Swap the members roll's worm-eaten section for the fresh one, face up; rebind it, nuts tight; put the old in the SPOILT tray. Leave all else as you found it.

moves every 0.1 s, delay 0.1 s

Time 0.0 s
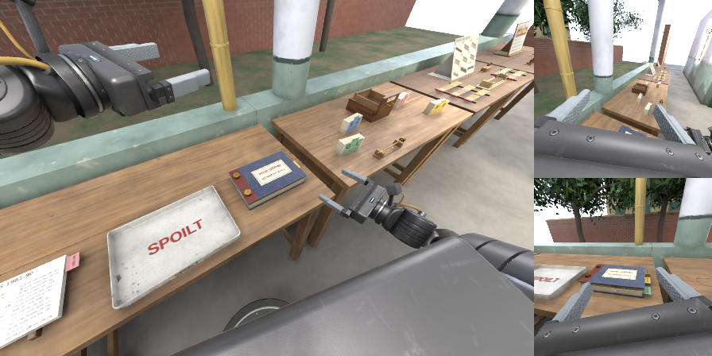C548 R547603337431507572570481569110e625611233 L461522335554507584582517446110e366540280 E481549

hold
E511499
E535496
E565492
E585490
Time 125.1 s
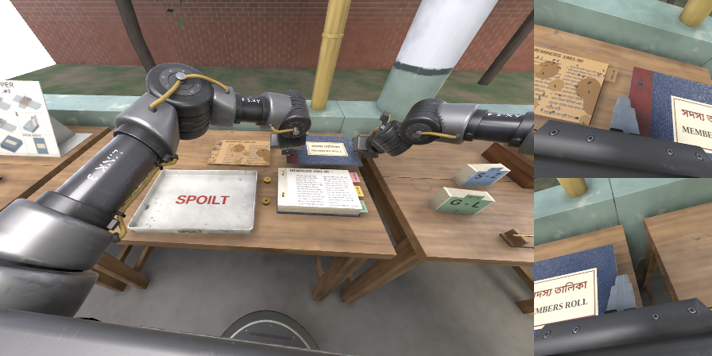C545 R585602386507568573600498493000e624529295 L513602390502568573600502496000e457528329 E506546

R479496446 L493497444e503468490
R478496446 L493497445e512460483
R480498450 L494499448e518463480
R481500455 L495501452e519471481
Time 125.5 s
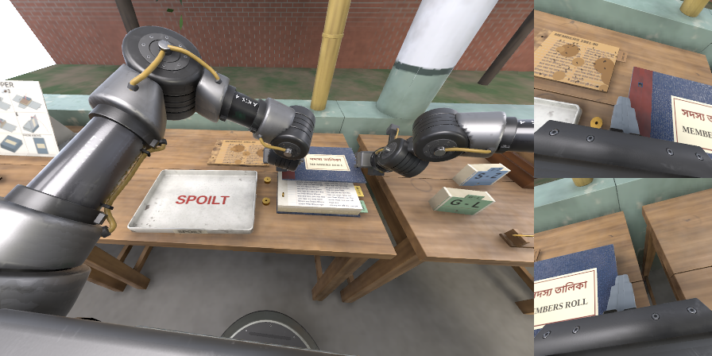C545 R579601364507568573600498493000e626525291 L508601369502568573600502496000e461515323 E506546

R484503466 L498504464e515486488
R487506477 L501507475e512497494
R490507487 L504508485
R492506492 L506506491
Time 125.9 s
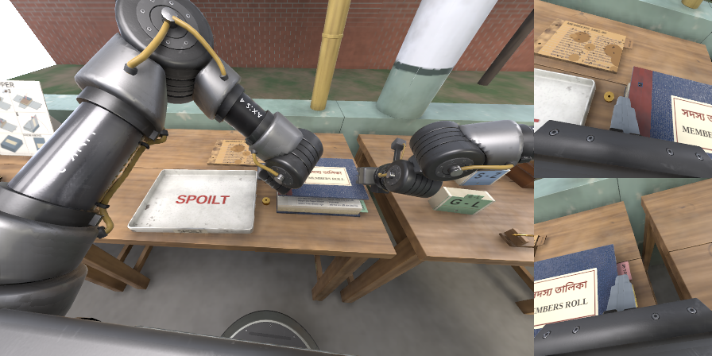C545 R576603352507568573600498493000e624523293 L505603356501568573600502496000e466511320 E506546

L507503495
hold
L506499497500502497500
L506499498
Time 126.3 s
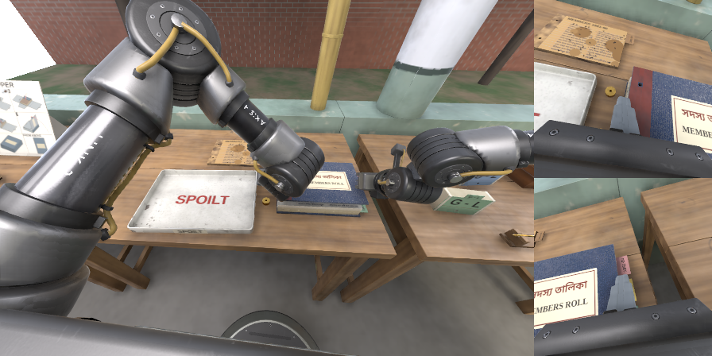C545 R576604350507568573600498493000e624524293 L505604355501568573600502496000e467512320 E506546

hold
hold
R493500500 L506500498
R492502499 L506502497
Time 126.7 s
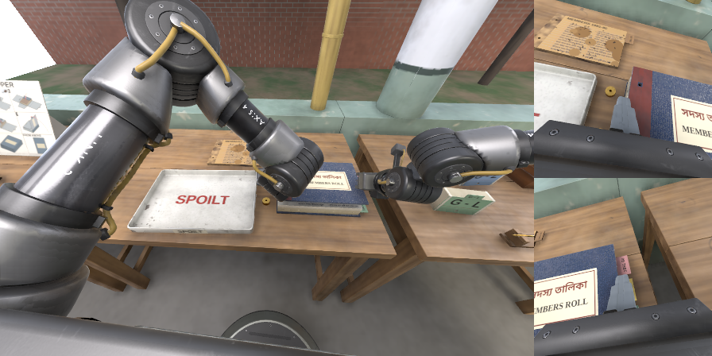C545 R576604350507569573600498493000e624524293 L504604355502568573600502496000e466512320 E506546

R492504499 L506505497500501498500
R493505500 L506506497
R493505500 L506505497
R493503499 L506504497
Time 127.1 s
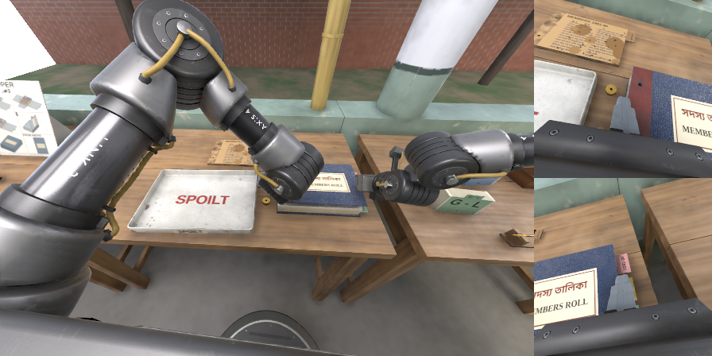C545 R576607350507569573600498493000e624526294 L504607354501568573600502496000e468514321 E506546

hold
R493499500
hold
hold
R493498500
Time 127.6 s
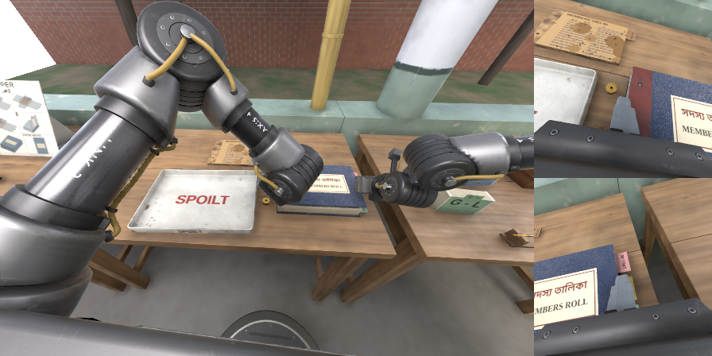C545 R576608350507569572600498493000e624527294 L504607354501568573600502496000e468514321 E506546

R493499500 L506500499
R493500500 L507501499
R493501500 L507503499
R493502500 L507504498
R493503500 L506504498
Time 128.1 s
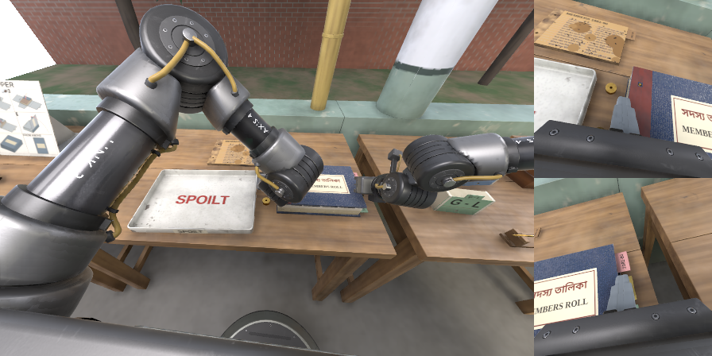C545 R576609350507569573600498493000e624527294 L504608355501568573600502496000e468516321 E506546

R493503500 L506503498
L506504498
hold
hold
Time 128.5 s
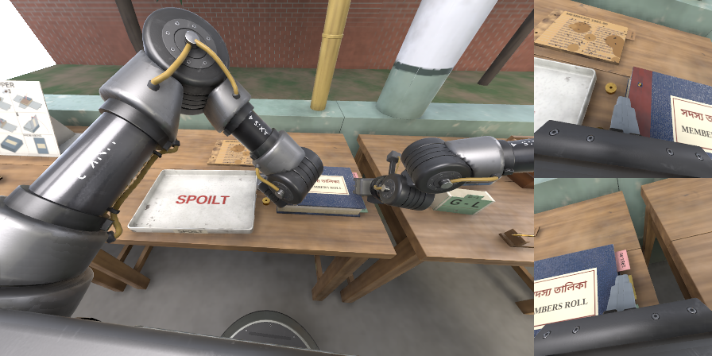C545 R576610351507568573600498493000e625529294 L505608355502568574600502496000e469516321 E506546

R494498500 L507503498
R494496500 L508502498
R494496501 L508501499
R493498502 L507501499
L506501500
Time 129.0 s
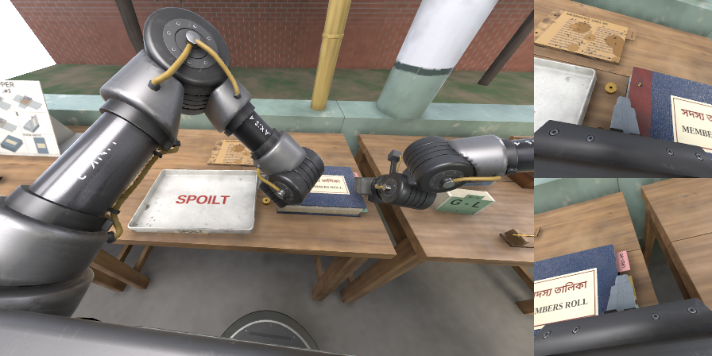C545 R576609351507568573600498493000e625528294 L505608355501568574600502496000e469516321 E506546

R492499501 L505501500
R491499500 L505502499
R491499499 L505502498
L505502497
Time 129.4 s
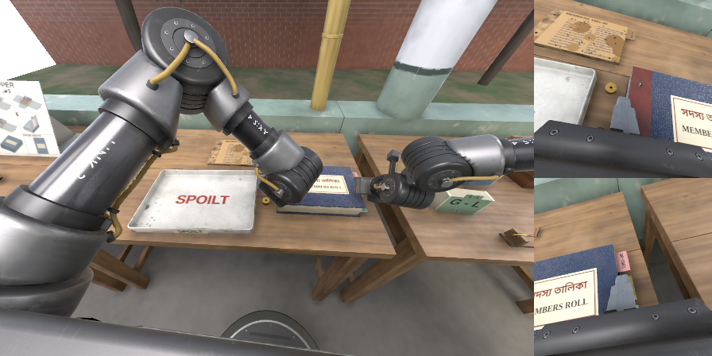C545 R576609351507568573600498493000e624528294 L504608355502568573600502496000e468516321 E506546

R492499498 L506502497
R493499498 L507502497
R494499499
R494498501 L508500499
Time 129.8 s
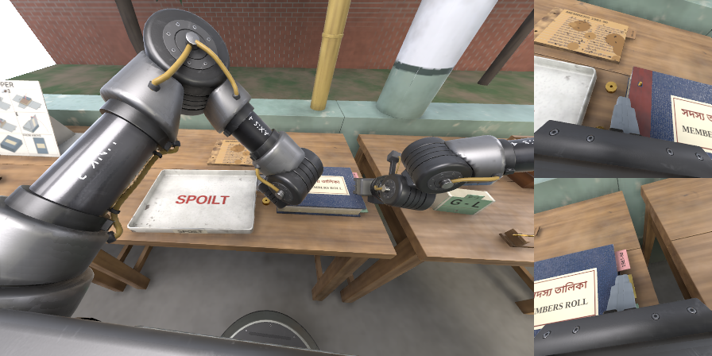C545 R576609350507569572600498493000e625528294 L505609354501568573600502496000e469516321 E506546

R494498501
R493499501 L507500499500501497500
R493500501 L506501499
hold
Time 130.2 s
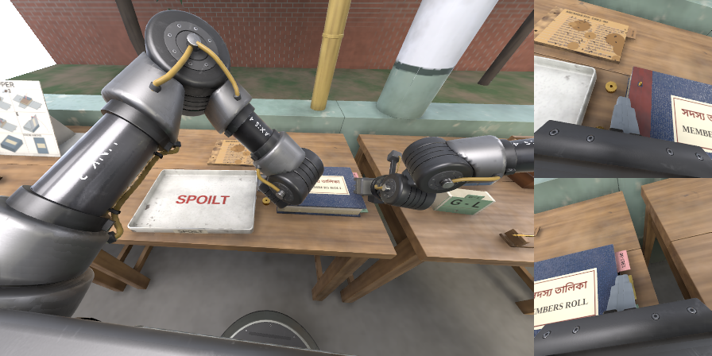C545 R576610350507569572600498493000e625529294 L505610354501568573600502496000e469517321 E506546

R493499500
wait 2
R493499500
R493500500 L506500498
R495499500 L504500498
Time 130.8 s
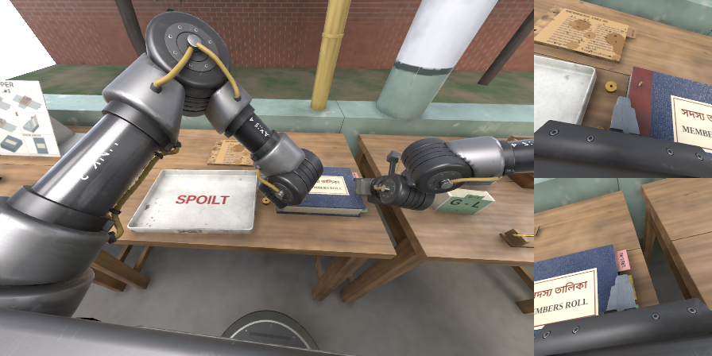C545 R576610350507569572600498493000e625529294 L504610354501568573600502496000e469517321 E506546

R498498499 L501500499
R501497499 L498498499
R504495499 L496496499
R504493500 L495492500
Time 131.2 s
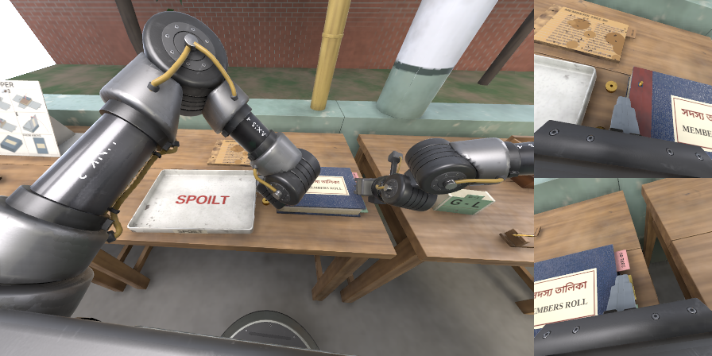C545 R577609350505568573600499494000e628530292 L504609354503568573600500495000e467516322 E506546

R503491499e505494493 L496491500
Re502494496 L498494500
hold
L500500500
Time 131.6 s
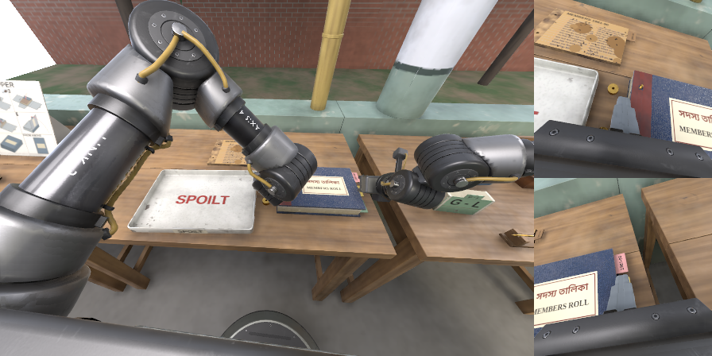C545 R577607350504568573600500494000e629528290 L503607354504568573600500495000e465514322 E506546

hold
R500499500
R500499500
R500499500 L499499500
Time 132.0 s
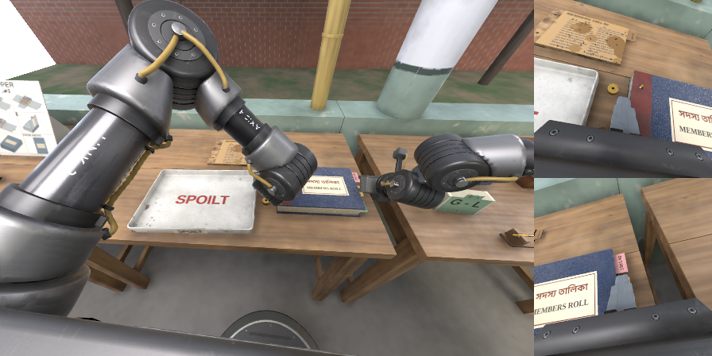C545 R577607350504568573600500494000e629528290 L503607354504568573600500495000e465514322 E506546

R500496500 L500495500499499499500
R500490501 L500490501496496496510
R500483503503500500500 L498487504491487489509
R501479505505500500500 L495487508485478483518e466490506
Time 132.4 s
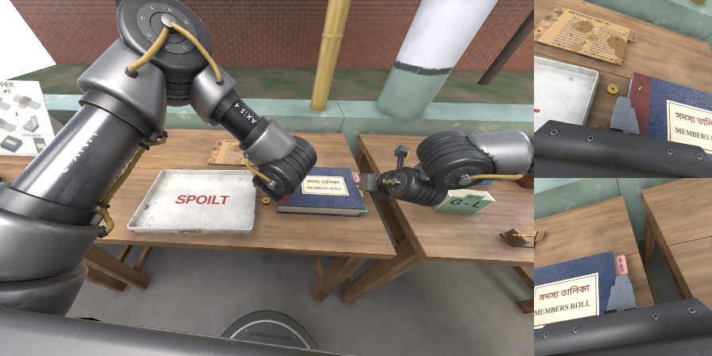C545 R577603351504567574600500494000e629526289 L502604355503572569600493503006e460512322 E506546

R502477507507500499500 L493493514479469478500e459498510
R503478509508500499500 L493499518476463475518e459508513
R502484508507500500500 L492503520475458476500
R502490507505500500500 L492504520475456480509
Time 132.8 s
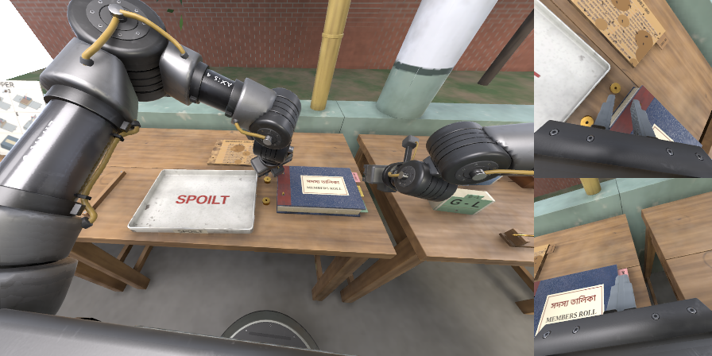C545 R579595354505560580600500494000e630524286 L500602361501590544579472555029e446514327 E506546

R502495504503500500500 L494506516475454485500e497515506
L496510510476456489507e508514504
L498516504479460493500e513518504
L499521499482466496500e514520504
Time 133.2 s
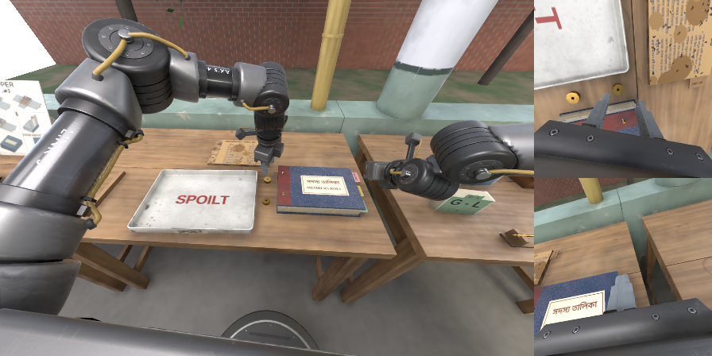C545 R579594355505558582600500494000e631524286 L498606366500599511526489596045e446521329 E506546

L499521498488478498500e511516503
L499516499494489499500
L500509499498496500500
hold
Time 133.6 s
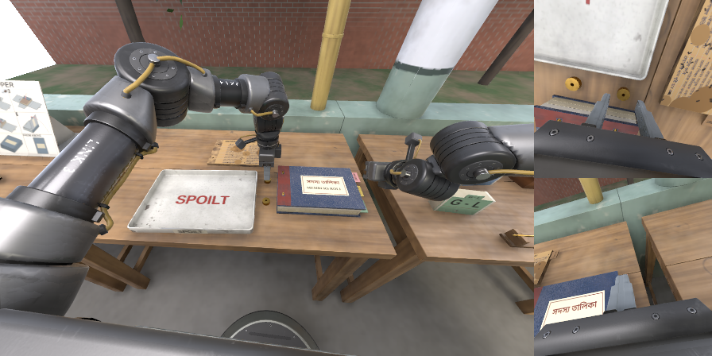C545 R579594355505558582600500494000e631524286 L498613366500600499505501600045e450526330 E506546

hold
hold
L500505500501500500497
L500511501500500500492
L500518501
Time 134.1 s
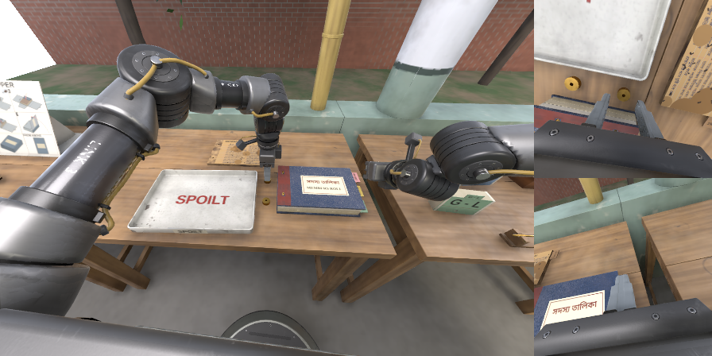C545 R579594355505558582600500494000e631524286 L498615366500600500505500600037e450527331 E506546

L500520501
L500517500
L500511500
hold
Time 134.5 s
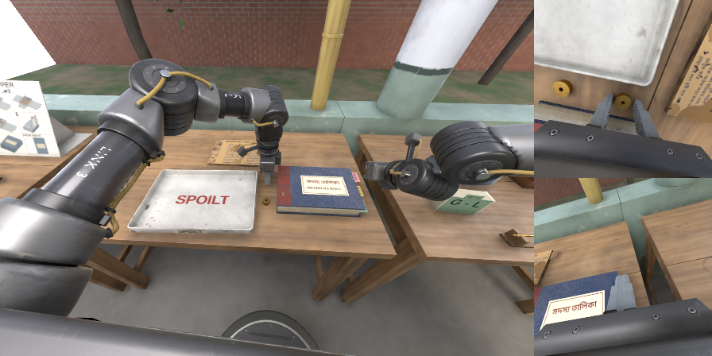C545 R579594355505558581600500494000e631524286 L498622366500600499505501600037e451532331 E506546

L500501500501500500497
hold
L500500500
L500500500500500499466
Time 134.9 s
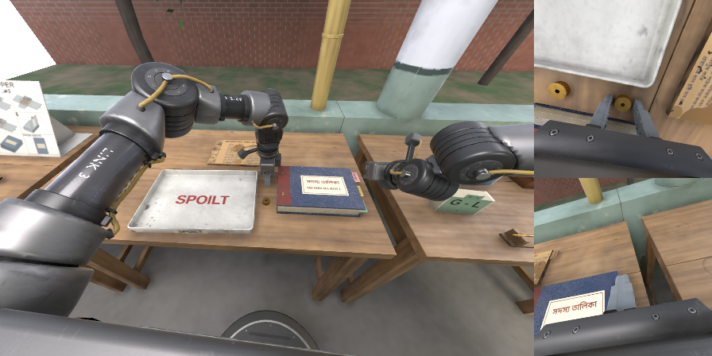C545 R579594355505558582600500494000e631524286 L498622366500600500505500600034e451532332 E506546

hold
hold
L500496499
L500490500
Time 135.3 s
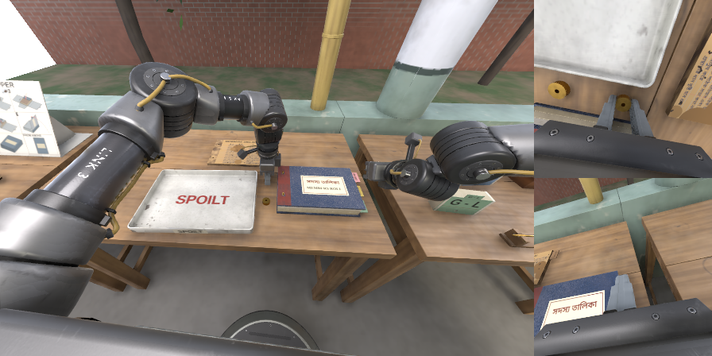C545 R579594355505558582600500494000e631524286 L498622366501600500505500600025e450532332 E506546

L500479500500498500500
L499467500500495500500
L500458499500490501500e503472492
L503456499499485500500e507468489
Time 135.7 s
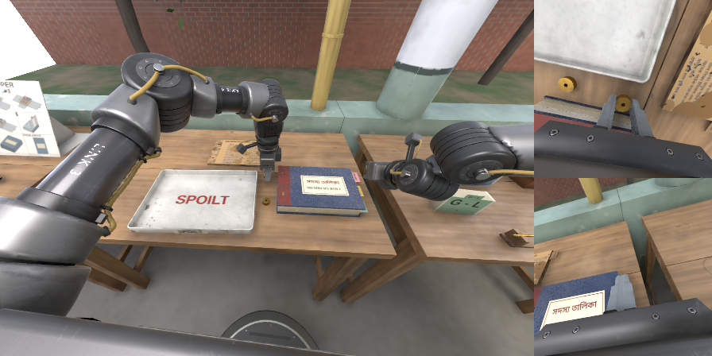C545 R579594355505558582600500494000e631524286 L498612366501600500500500600025e450524330 E506546

L510463499499481500500e515473488
L520472499500480500500e524480487
L528483498500481501500
R500500500 L530492498500483500500
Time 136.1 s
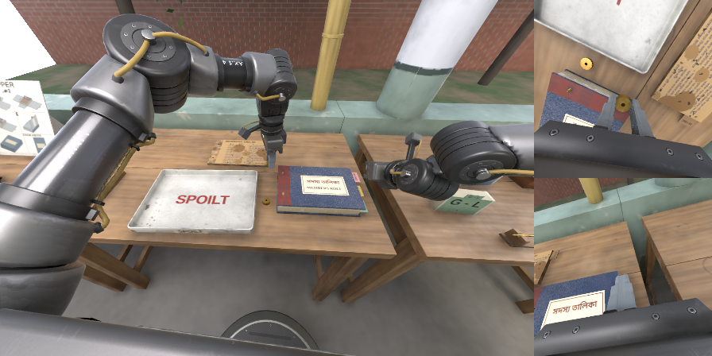C545 R579593355505558582600500494000e631524286 L503599366500600500474500597025e459516325 E506546

L525500498500487500500
L514504499500492500500
L505503500
hold
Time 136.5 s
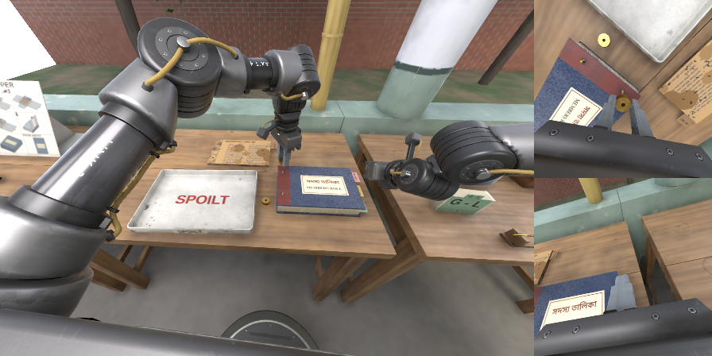C545 R579594355505558582600500494000e631524286 L512598365500600500459500591025e466519323 E506546

L500500500
hold
hold
L500505500
L500511499
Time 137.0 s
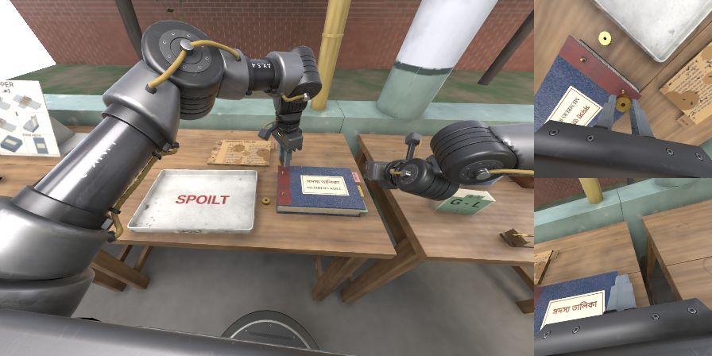C545 R579593355505558582600500494000e631524286 L512599365500600500459500591025e466519323 E506546

L500517499
L500519500500499500500
L500516500500494500500
L500511500500487500500
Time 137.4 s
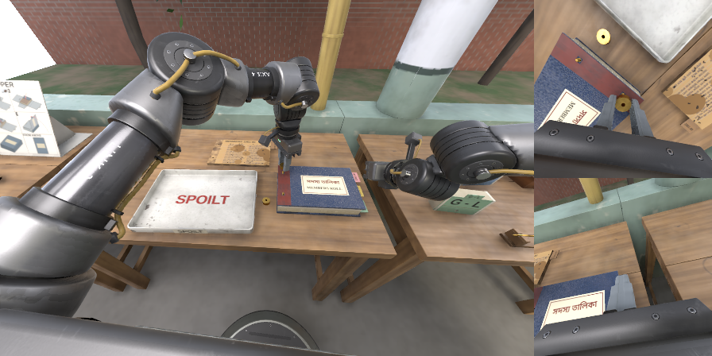C545 R579593355505558582600500494000e631524286 L512605365500600500458500591025e466524325 E506546

L499505500501477500500e498503502
L499504499500469500500e498501501
L499502500500465500500e499499500
L500503500500464499500
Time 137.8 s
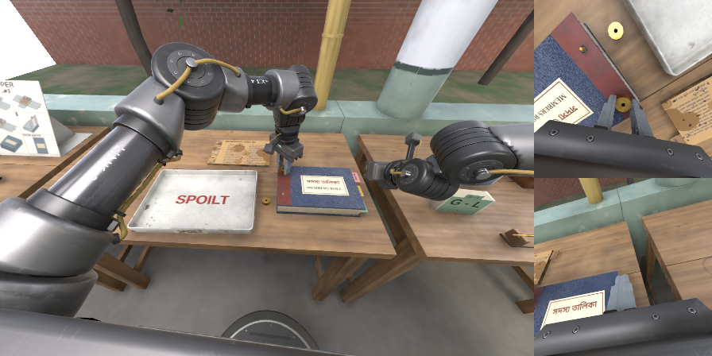C545 R579594355505558582600500494000e631524286 L512608365500600500429500571025e465525326 E506546

L500502500500463500500
L500503500500463500500
L500502500500469500500e500504501
L500502500500476500500e499497499
